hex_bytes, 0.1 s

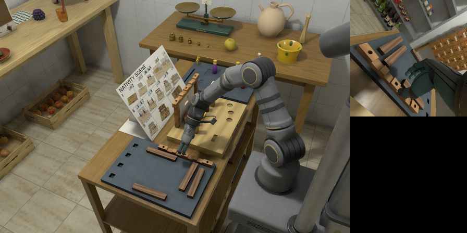R -3 973 875, -18 98 9, -45 0 -89, 36, tips 12 15 105, 18 64 105, 3 64 105. Base. Camera 1052, -3 67 74, 100 5 0

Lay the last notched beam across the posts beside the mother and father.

80580080F8008008008C3800800800800800800800800800800800800
